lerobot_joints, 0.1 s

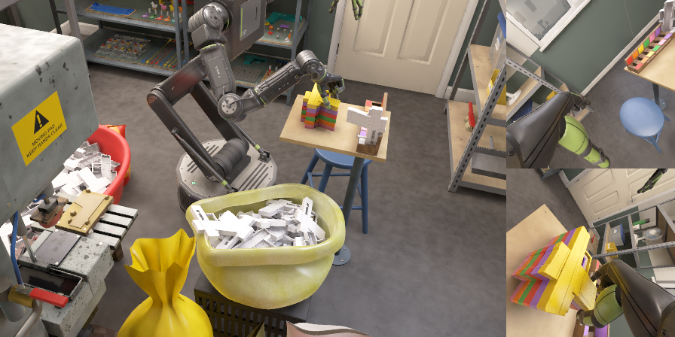R joints 41 28 -30 108 61 -81 -53, 510 -101 106, 47 -2 -88, 1 100 -1, 39, tips 15 10 124, 15 84 126, 6 43 74, -10 40 66, -22 39 60. L joints 90 89 -60 132 85 -85 42, 366 340 261, 0 0 -100, -100 0 0, 96, tips 15 12 123, 21 -106 124, 4 -106 125, -13 -107 122, -28 -104 102. Torso joints 333. Base. Camera 899 -1493 975, -34 68 -65, 88 48 4
{"right_j1.pos": 40.8, "right_j2.pos": 28.2, "right_j3.pos": -29.5, "right_j4.pos": 107.9, "right_j5.pos": 60.5, "right_j6.pos": -81.4, "right_j7.pos": -53.3, "right_grip.pos": 41, "right_thumb_x.pos": 15.1, "right_thumb_y.pos": 9.8, "right_thumb_z.pos": 124.4, "right_index_x.pos": 15.2, "right_index_y.pos": 84.0, "right_index_z.pos": 125.6, "right_middle_x.pos": 6.4, "right_middle_y.pos": 43.4, "right_middle_z.pos": 73.8, "right_ring_x.pos": -9.9, "right_ring_y.pos": 40.4, "right_ring_z.pos": 66.2, "right_little_x.pos": -21.6, "right_little_y.pos": 39.1, "right_little_z.pos": 59.5, "left_j1.pos": 90.0, "left_j2.pos": 89.2, "left_j3.pos": -60.0, "left_j4.pos": 131.5, "left_j5.pos": 85.0, "left_j6.pos": -85.1, "left_j7.pos": 42.4, "left_grip.pos": 100, "left_thumb_x.pos": 15.1, "left_thumb_y.pos": 12.0, "left_thumb_z.pos": 123.1, "left_index_x.pos": 21.1, "left_index_y.pos": -105.7, "left_index_z.pos": 124.2, "left_middle_x.pos": 4.0, "left_middle_y.pos": -106.2, "left_middle_z.pos": 125.3, "left_ring_x.pos": -12.5, "left_ring_y.pos": -106.9, "left_ring_z.pos": 121.5, "left_little_x.pos": -28.1, "left_little_y.pos": -104.4, "left_little_z.pos": 102.2, "t1.pos": 333.0, "forward.pos": 0.0, "left.pos": 0.0, "turn_left.pos": 0.0}

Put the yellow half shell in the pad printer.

{"right_j1.pos": 40.8, "right_j2.pos": 28.2, "right_j3.pos": -29.5, "right_j4.pos": 108.0, "right_j5.pos": 60.5, "right_j6.pos": -81.4, "right_j7.pos": -53.3, "right_grip.pos": 34, "right_thumb_x.pos": 15.1, "right_thumb_y.pos": 13.9, "right_thumb_z.pos": 124.4, "right_index_x.pos": 15.2, "right_index_y.pos": 80.8, "right_index_z.pos": 125.6, "right_middle_x.pos": 6.4, "right_middle_y.pos": 44.1, "right_middle_z.pos": 73.2, "right_ring_x.pos": -9.9, "right_ring_y.pos": 40.4, "right_ring_z.pos": 66.2, "right_little_x.pos": -20.9, "right_little_y.pos": 38.7, "right_little_z.pos": 59.6, "left_j1.pos": 90.0, "left_j2.pos": 89.2, "left_j3.pos": -60.0, "left_j4.pos": 131.5, "left_j5.pos": 85.0, "left_j6.pos": -85.1, "left_j7.pos": 42.4, "left_grip.pos": 100, "left_thumb_x.pos": 15.1, "left_thumb_y.pos": 12.0, "left_thumb_z.pos": 123.1, "left_index_x.pos": 21.1, "left_index_y.pos": -105.6, "left_index_z.pos": 124.2, "left_middle_x.pos": 4.0, "left_middle_y.pos": -106.2, "left_middle_z.pos": 125.3, "left_ring_x.pos": -12.5, "left_ring_y.pos": -106.9, "left_ring_z.pos": 121.5, "left_little_x.pos": -28.1, "left_little_y.pos": -104.4, "left_little_z.pos": 102.2, "t1.pos": 333.0, "forward.pos": -0.1, "left.pos": 0.2, "turn_left.pos": 0.0}
